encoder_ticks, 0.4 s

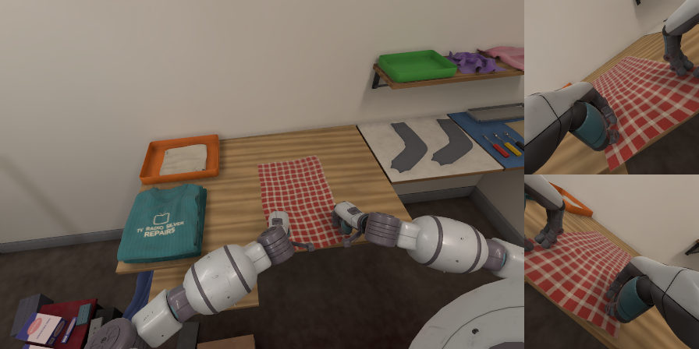R joints 85 49 -65 125 25 -77 63, 705 -117 803, 18 2 -98, 98 11 18, 9, tips 21 45 153, 30 75 155, 6 75 154. L joints 89 48 -68 124 26 -76 65, 712 102 803, 18 -2 -98, -98 13 -18, 13, tips 22 -42 152, 30 -75 154, 6 -75 154. Torso joints 335. Base. Camera 179 196 1660, 71 -6 -71, -15 -99 -6
3019,2606,1313,3471,2338,1174,2770,9,21,45,153,30,75,155,6,75,154,3059,2594,1270,3456,2345,1185,2788,13,22,-42,152,30,-75,154,6,-75,154,335,0,0,2048

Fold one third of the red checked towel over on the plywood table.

3008,2610,1311,3493,2327,1160,2781,20,21,34,155,30,75,155,6,76,154,3047,2606,1270,3477,2336,1180,2795,19,21,-36,154,30,-75,154,6,-75,155,335,0,0,2048
